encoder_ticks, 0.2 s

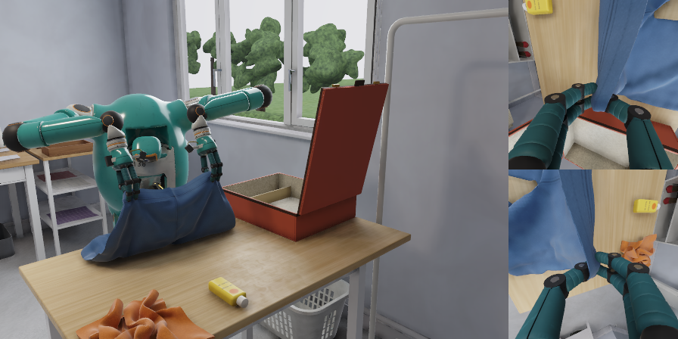R joints 78 58 -57 110 -107 85 -128, 506 -151 231, 36 9 -93, 90 24 37, 0, tips 0 -3 145, 12 10 146, -12 10 147. L joints 98 61 -81 124 -103 85 -80, 435 151 232, 37 10 -92, -89 -23 -38, 0, tips 0 11 145, 12 -2 145, -12 -2 146. Torso joints 487. Base. Camera 1779 -358 624, -87 43 -25, 45 89 -1
2938,2709,1403,3297,834,3016,591,0,0,-3,145,12,10,146,-12,10,147,3166,2744,1130,3463,873,3011,1142,0,0,11,145,12,-2,145,-12,-2,146,487,0,0,2048

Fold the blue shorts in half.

2938,2708,1404,3303,836,3015,590,0,0,24,127,12,-11,136,-12,-14,135,3166,2751,1132,3478,876,3019,1158,0,0,-15,129,12,18,134,-12,18,134,487,5,1,2041
